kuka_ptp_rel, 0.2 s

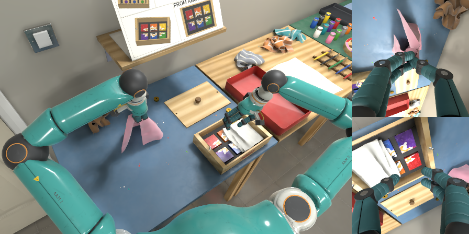R joints 134 97 -76 119 120 -84 -37, 443 -227 159, 9 28 -96, -4 96 28, 40, tips 0 -29 145, 12 28 147, -12 28 146. L joints 145 68 -75 107 -79 97 92, 516 125 227, 35 0 -94, 88 33 33, 0, tips 0 7 144, 12 0 146, -12 -2 145. Torso joints 311. Base. Camera -17 142 862, 60 -18 -78, -24 -97 3

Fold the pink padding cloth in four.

R: PTP_REL {A1 -1.28, A2 0.02, A3 0.74, A4 -0.28, A5 1.63, A6 1.81, A7 -7.32}
R: GRIP(39.9)
L: PTP_REL {A1 0.73, A2 0.17, A3 0.71, A4 0.08, A5 0.57, A6 0.76, A7 -1.60}
L: GRIP(0.6)
